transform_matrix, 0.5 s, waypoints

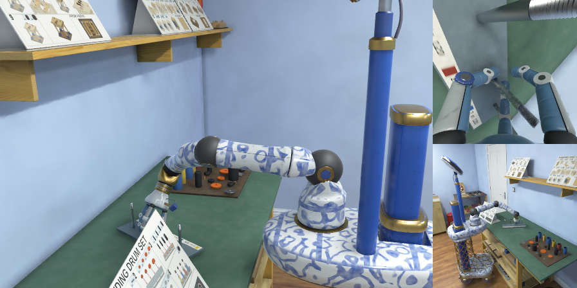R 676 -64 43, 29 50 -82, 79 36 50, 22, tips 0 -19 146, 16 10 147, -16 10 147. Base. Camera 52 1226 772, 25 -93 -28, -97 -25 -3
matrix: -0.540 0.791 0.288 0.676 0.790 0.359 0.497 -0.064 0.289 0.496 -0.819 0.043; gripper: 0.022; thumb: 0.000 -0.019 0.146; index: 0.016 0.010 0.147; middle: -0.016 0.010 0.147
base: 0.000 0.000 0.000

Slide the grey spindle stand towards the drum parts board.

matrix: -0.540 0.791 0.288 0.676 0.790 0.359 0.497 -0.065 0.289 0.496 -0.819 0.043; gripper: 0.004; thumb: 0.000 -0.010 0.146; index: 0.008 0.004 0.147; middle: -0.007 0.004 0.147
